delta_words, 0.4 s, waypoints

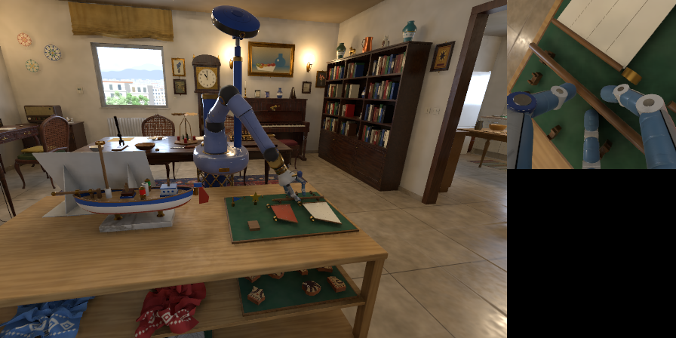R 228 473 1044, 56 82 -8, -81 52 -27, 31, tips 0 -29 147, 18 11 147, -19 11 146. Base. Camera 507, 1 31 95, 100 -2 0

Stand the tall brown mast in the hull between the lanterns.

R right 0 close 7t500500500i495497501m505497501 B500500500
